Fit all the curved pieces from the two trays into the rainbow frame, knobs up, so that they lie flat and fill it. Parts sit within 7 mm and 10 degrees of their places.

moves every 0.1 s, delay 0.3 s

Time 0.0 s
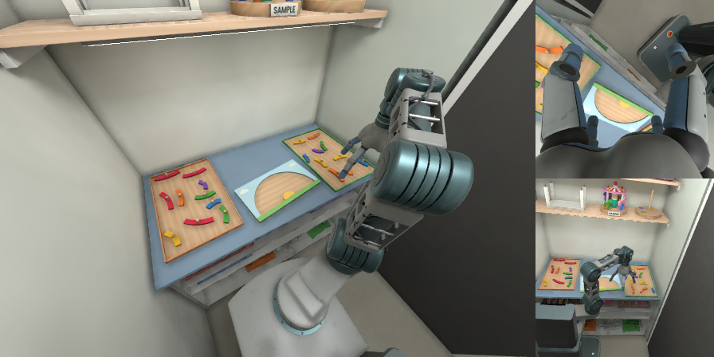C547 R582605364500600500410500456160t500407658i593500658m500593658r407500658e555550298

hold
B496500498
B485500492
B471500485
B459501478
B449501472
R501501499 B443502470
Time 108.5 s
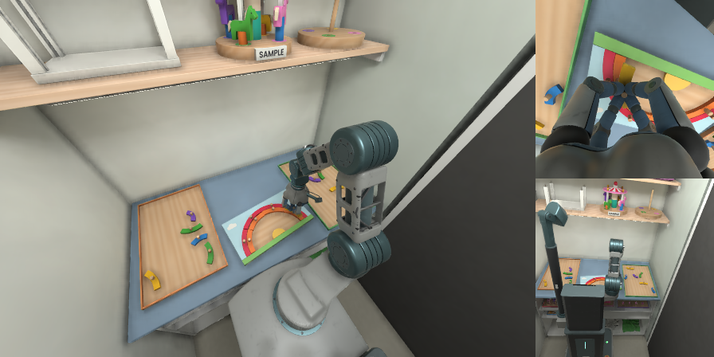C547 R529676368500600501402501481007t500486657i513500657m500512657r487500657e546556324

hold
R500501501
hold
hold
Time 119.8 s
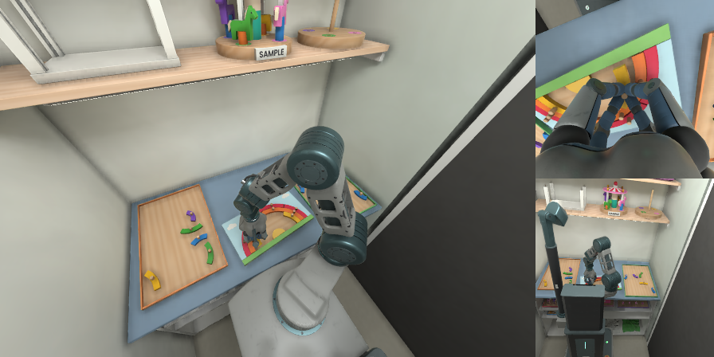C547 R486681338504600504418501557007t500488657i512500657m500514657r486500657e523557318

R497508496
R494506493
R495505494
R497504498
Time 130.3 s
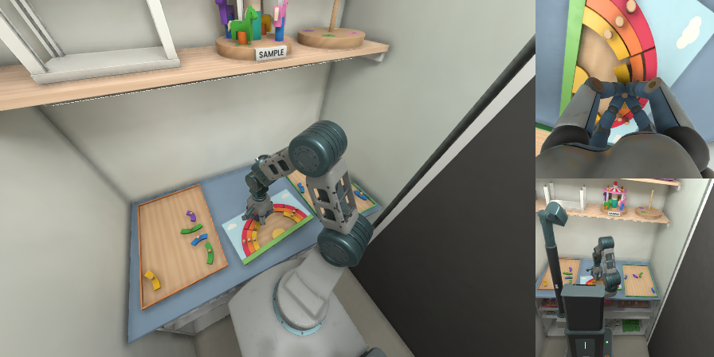C547 R491681358500600500477500597007t500487657i513500657m500513657r487500657e525560328

R496508500m501485492
R492507500m501485492
R493506500m501485492
R496504500m502485492
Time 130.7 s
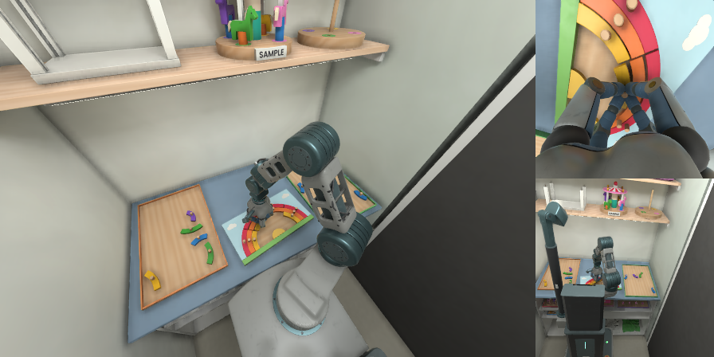C547 R491685358500600500477500597007t500487657i513500657m500513657r487500657e523562330

Rm502485492
Rm502485492
Rm502485492
Rm502485492
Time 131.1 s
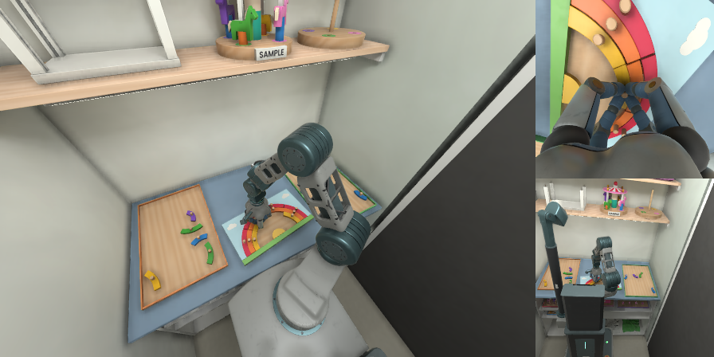C547 R488687358500600500477500597007t500487657i513500657m500513657r487500657e520563331

Rm502485492
R500500500m502485492
Rm502485492
R500501500m502485492
Rm502485492
Rt500505498i491500495m501491495r508500496
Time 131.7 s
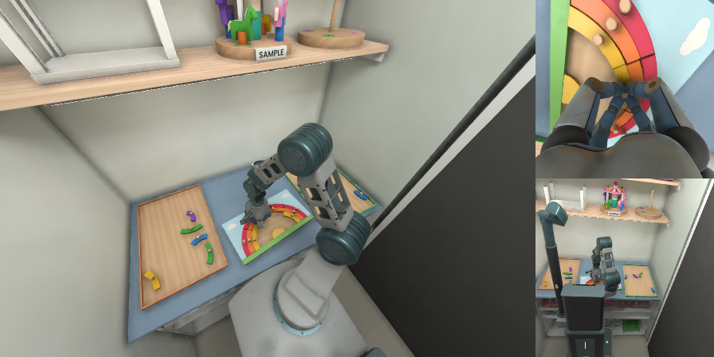C547 R488687358500600500477500597007t500487657i513500657m500513657r487500657e520563331

Rt500501499i498500499m500498499r501500499
Rt500498500i502500500m500502500r498500500
Rt500496500i504500500m500504500r496500500
Rt500494500i506500500m500507500r494500500
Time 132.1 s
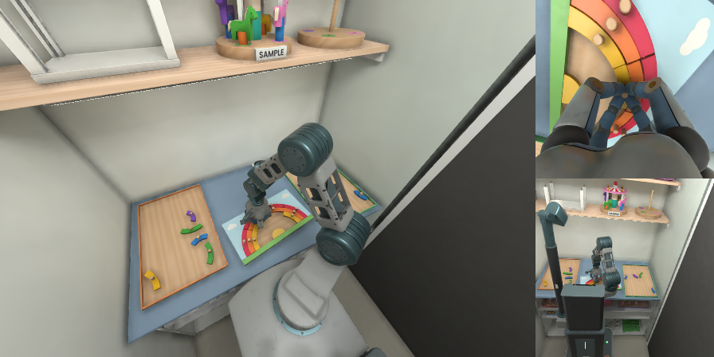C547 R488687358500600500477500597008t500487657i514500657m500513657r487500657e520563331

Rt500493500i507500500m500508500r494500500
Rt500496500i505500500m500508500
Rm500506500
R500499500m500501500
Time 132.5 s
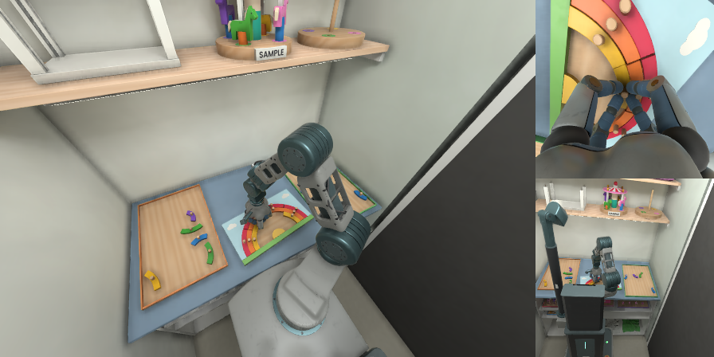C547 R488687358500600500477500597017t500482657i518500657m500517657r482500657e520563331

R499495500
R498490499500499500500m500498500
R496486498500497500500
R492485495500493499500
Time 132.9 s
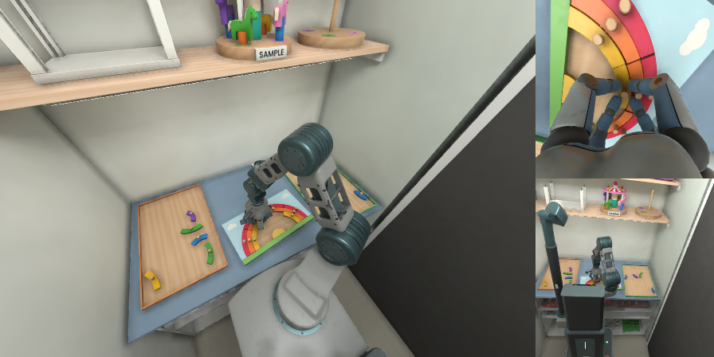C547 R488687358500600500477500597026t500479657i522500657m500524657r479500657e520563331

R484487490500489499500t500500501
R475491486500485500500
R467496480500483500500
R460499476500483500500
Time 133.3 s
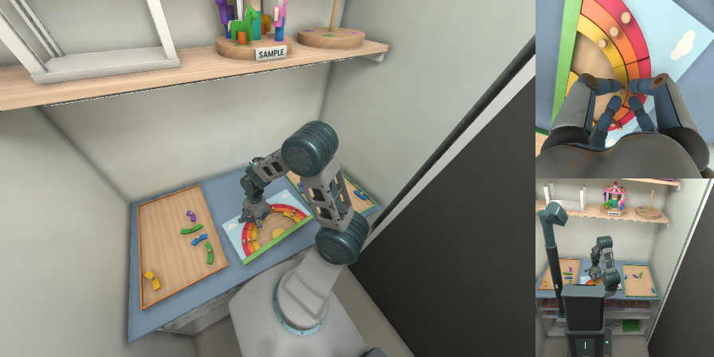C547 R486682357500600501472500596024t500479657i522500657m500522657r479500657e522560329

R455501473500483500500
R453501472499483500500
R452501471499483500500
R452501471500483500500e469509492
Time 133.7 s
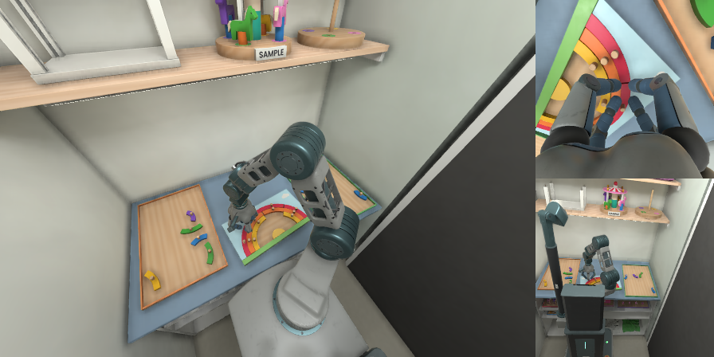C547 R471679348500600501448499586024t500479658i522500657m500522657r479500657e515560326

R452501471500483500500e469512491
R453500472500483500500
R452500472500483501500
R452501472500483501500
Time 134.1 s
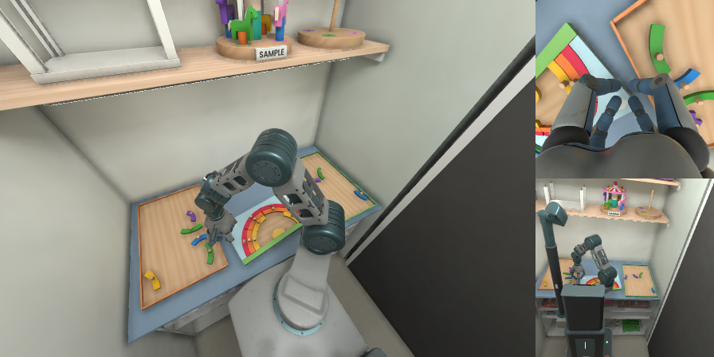C547 R451679336501600500429500570024t500479658i522500657m500522657r479500657e502562324

R453501471500483500500
R453500472500483500500
R452501472500483501500
R452501471499483501500
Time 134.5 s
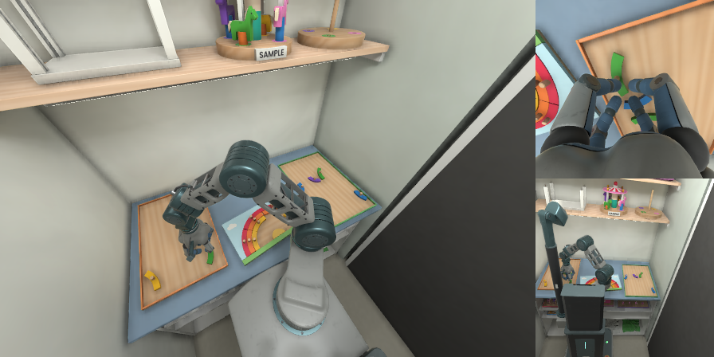C547 R431679324500600500414500550024t500479658i522500657m500522657r479500657e488567320

R453501471500482500500
R454500472500482501500
R456500474500483501500e470520487
R462501478500484501500e473519488
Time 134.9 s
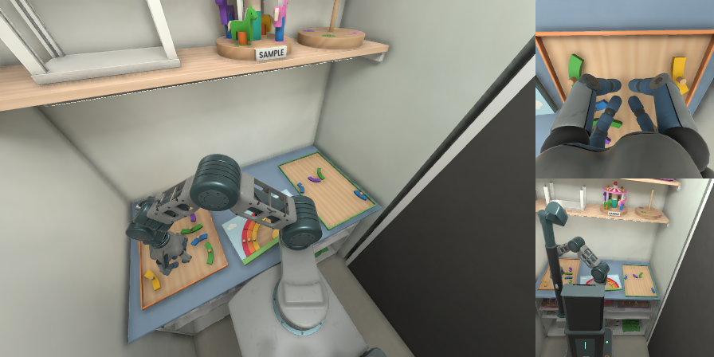C547 R411679312501600500404501527024t500479658i522500657m500522657r479500657e472573315

R470504482500485501500
R478505487500487501500
R488506493500490500500
R494505497500494500500
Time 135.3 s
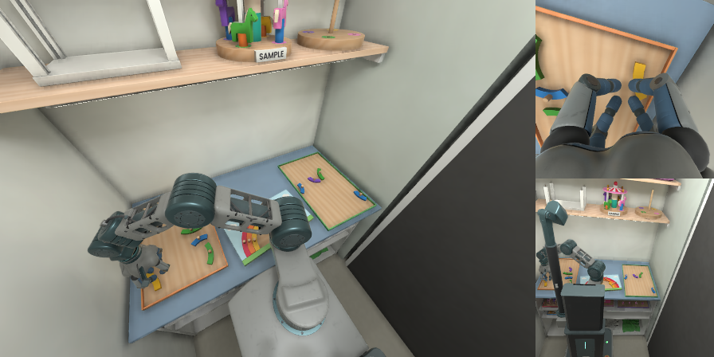C547 R393681301500600500400500503024t500479658i522500657m500522657r479500657e458582310

R498504499
hold
hold
R500501500
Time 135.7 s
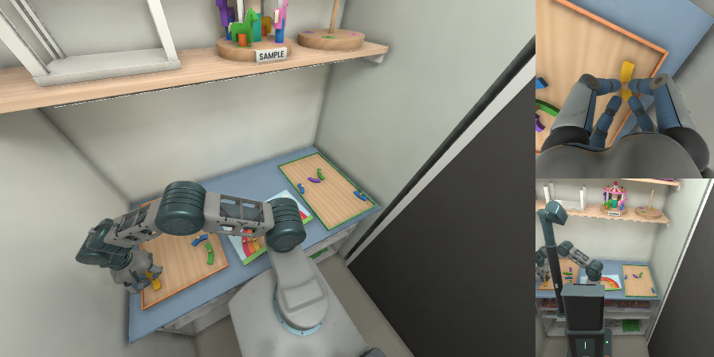C547 R389683299501600500400501490024t500479658i522500657m500522657r479500657e452585307

hold
hold
R501506500
R501511500
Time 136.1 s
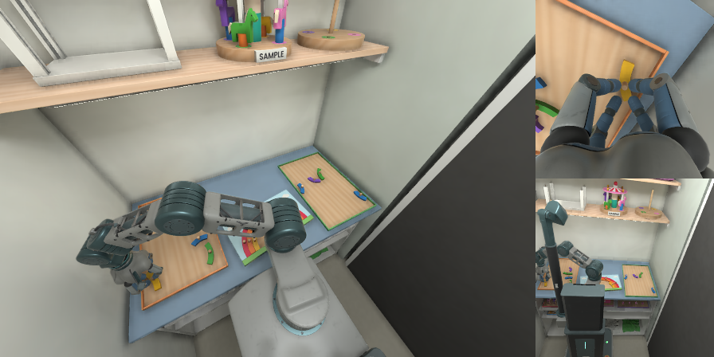C547 R389683298501600500400501490024t500479658i522500657m500522657r479500657e452585307

R501513500
R500511500t500506500i496500501m500496501r504500501
R501508500
R501505500t500506499i496500500m500496500r504500500
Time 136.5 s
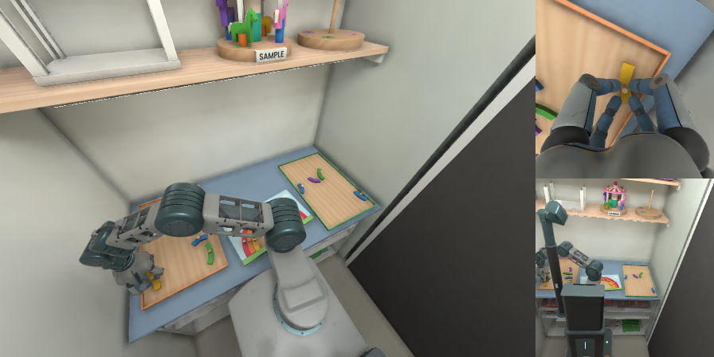C547 R389686298501600500400501490024t500479658i522500657m500522657r479500657e452586307

Rt500506500i494500500m500494500r506500500
R500501500t500505500i494500500m500494500r506500500
Rt500505500
Rt500500499i494500499m500500499r501500499
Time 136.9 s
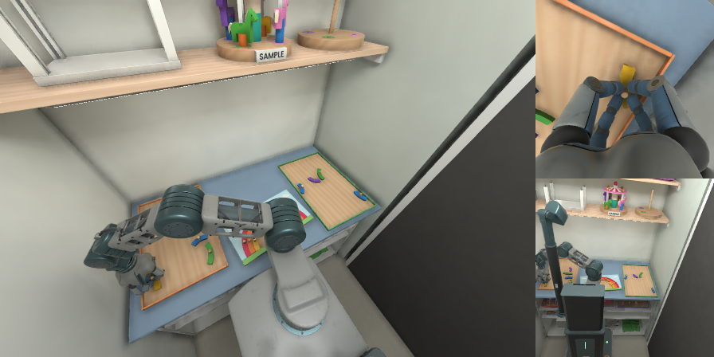C547 R389689298501600500400501490014t500485657i518500658m500518658r483500658e451588307

R500498500t500504498i495500497m500494497r505500497
R500495500t500508496i490500494m500488494r511500494
R500489500t500510495i487500492m500484492r515500492
R501484500t500508496i490500495m500487494r512500494
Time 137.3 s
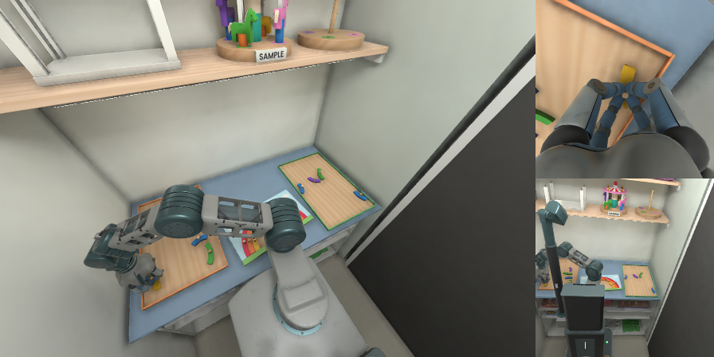C547 R389689298500600500400500490010t500487658i514500658m500516659r486500659e451588307

R503481502500499500500
R506480504500497500500
R513483508500494500500i490500495
R521488512500493500500
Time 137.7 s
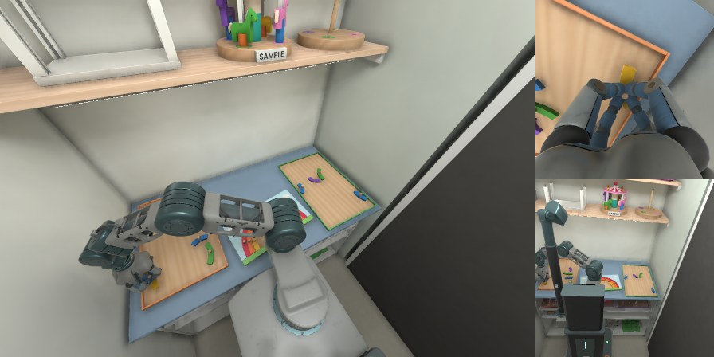C547 R389684298500600500400500490007t500488657i513500657m500515658r487500657e452586307

R531493519500492500500
R538496523500491500500
R543498526500490500500
R546499528500491499500
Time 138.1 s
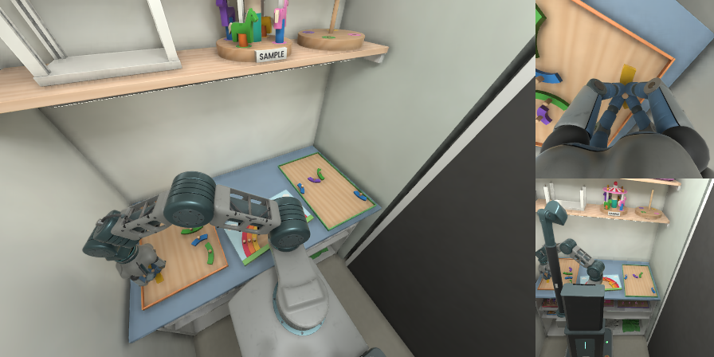C547 R396677303500600500402500482007t500488657i513500657m500515658r487500657e458580309

R548500529500491499500t500508496i489500494m499486493r513500494e538486513
R548501529500491499500t500509495i487500493m499484492r515500492e538488512
R548500529500491499500t500510495i486500492m499483491r516500492e537488511
R547500528500491499500m499483491r516500491
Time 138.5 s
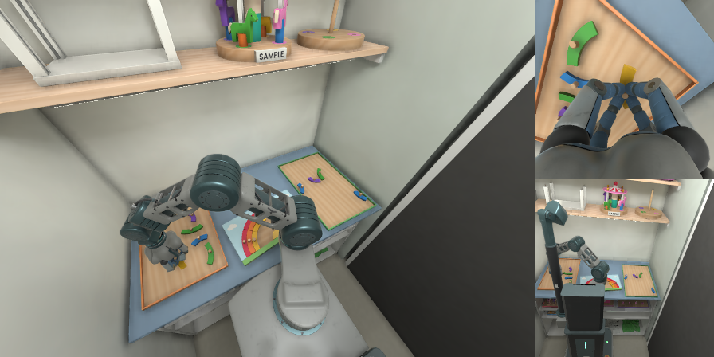C547 R414676314500600500405500469007t500488657i513500657m500515658r487500657e472572315

R547501528500490499500m499483491
R547501529500490500500m499483491
R547500529500491500500
R547500529500491499500
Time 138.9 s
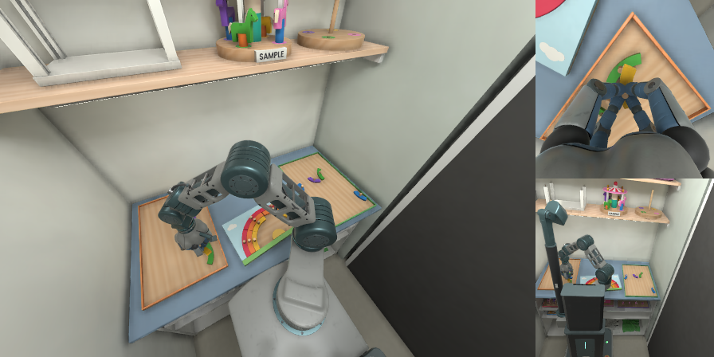C547 R434676326500600500410500456007t500489657i513500657m500515658r487500658e488567319

R547501529500491499500
R547501529500491499500
R547500528500491500500
R547500528500491500500
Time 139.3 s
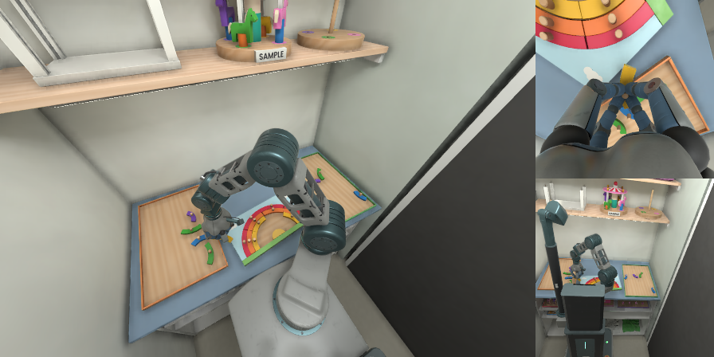C547 R451676336500600500416500445007t500489657i513500657m500515658r487500658e502562323

R547501528500491499500e530498503
R547501529500491499500
R547500529500490500500
R546500529500490500500
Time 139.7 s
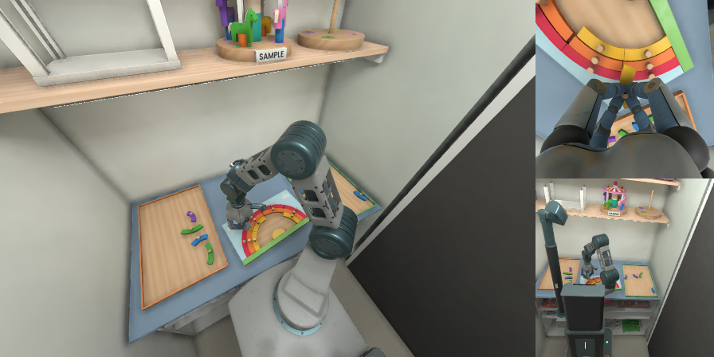C547 R474677350499600500426500433007t500489657i513500657m500515658r487500658e516559326

R544501526501491499500
R540501524501491499500
R532502520500491500500
R524504515500492500500
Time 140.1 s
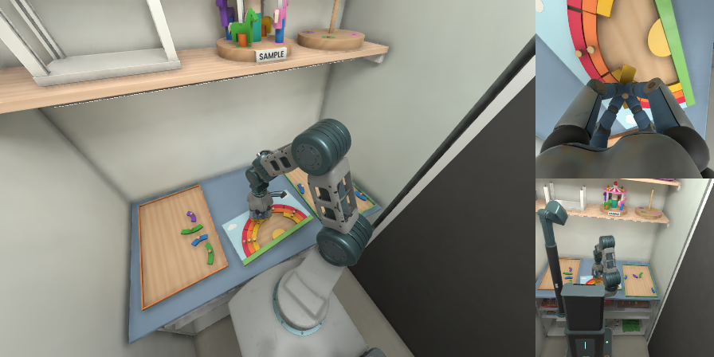C547 R493677362500600500436499424007t500489657i513500657m500515658r487500658e527558328

R515506509501494500500
R507506504m499483490
R503505502500499499500m499483490
R501503501m499483490
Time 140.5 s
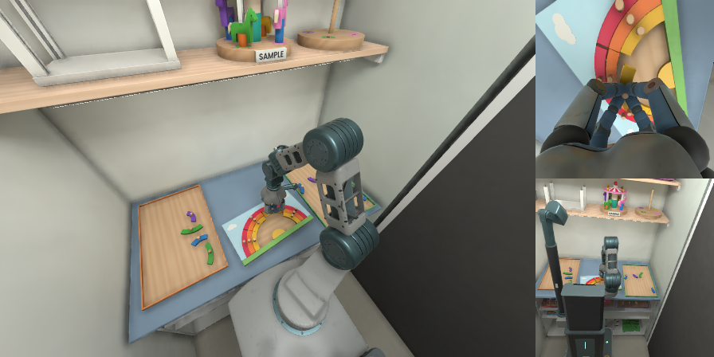C547 R505677369500600500444500417007t500489657i513500657m500515658r487500658e534559330

Rm499483491
Rm499483491
Rm499483491
Rm499483491
